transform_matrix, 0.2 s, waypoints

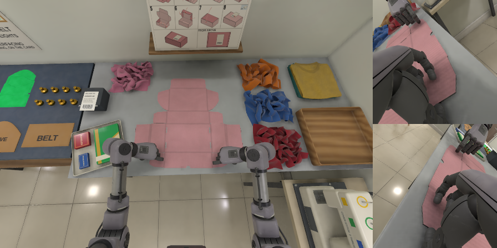R 312 -183 799, 0 7 -100, 1 100 7, 26, tips 16 18 108, 23 74 109, 5 43 74, -11 40 66, -27 37 59. L 329 167 799, 0 -8 -100, 0 100 -8, 26, tips 16 -18 108, 23 -74 109, 5 -44 74, -11 -40 66, -27 -37 60. Base. Head 0 69. Camera 216 0 1570, 36 0 -93, 0 -100 0
right matrix: -1.000 0.006 0.003 0.312 0.006 0.997 0.074 -0.183 -0.002 0.074 -0.997 0.799; gripper: 0.026; thumb: 0.016 0.018 0.108; index: 0.023 0.074 0.109; middle: 0.005 0.043 0.074; ring: -0.011 0.040 0.066; little: -0.027 0.037 0.059
left matrix: -1.000 0.003 -0.003 0.329 0.003 0.997 -0.077 0.167 0.003 -0.077 -0.997 0.799; gripper: 0.026; thumb: 0.016 -0.018 0.108; index: 0.023 -0.074 0.109; middle: 0.005 -0.044 0.074; ring: -0.011 -0.040 0.066; little: -0.027 -0.037 0.060
base: 0.000 0.000 0.000
head: 0.000 1.200

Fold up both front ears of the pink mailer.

right matrix: -1.000 0.007 0.002 0.312 0.007 0.996 0.093 -0.176 -0.002 0.093 -0.996 0.796; gripper: 0.025; thumb: 0.014 0.020 0.109; index: 0.023 0.075 0.110; middle: 0.005 0.043 0.075; little: -0.027 0.037 0.060
left matrix: -1.000 0.004 -0.004 0.328 0.004 0.996 -0.091 0.161 0.004 -0.091 -0.996 0.797; gripper: 0.025; thumb: 0.014 -0.019 0.110; index: 0.023 -0.075 0.111; ring: -0.011 -0.040 0.065
head: -0.002 1.200
